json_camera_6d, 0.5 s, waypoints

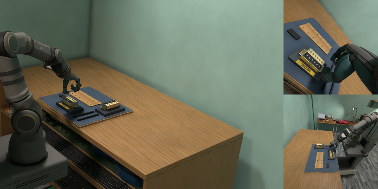R -306 -4 1881, -10 92 39, 74 -19 65, 13, tips 14 21 91, 14 58 92, 5 36 59. Base. Camera 843, 10 -92 -38
{"arm": {"position": [-0.306, -0.004, 1.881], "rotation": [-0.670, -0.348, 0.656, 0.736, -0.194, 0.649], "gripper": 0.013, "thumb": [0.014, 0.021, 0.091], "index": [0.014, 0.058, 0.092], "middle": [0.005, 0.036, 0.059]}, "base": [0.000, 0.000, 0.000]}

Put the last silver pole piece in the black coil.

{"arm": {"position": [-0.309, -0.055, 1.828], "rotation": [-0.670, -0.347, 0.656, 0.736, -0.193, 0.649], "gripper": 0.018, "thumb": [0.014, 0.018, 0.091], "index": [0.014, 0.060, 0.092], "middle": [0.005, 0.036, 0.061]}, "base": [0.000, 0.000, 0.000]}
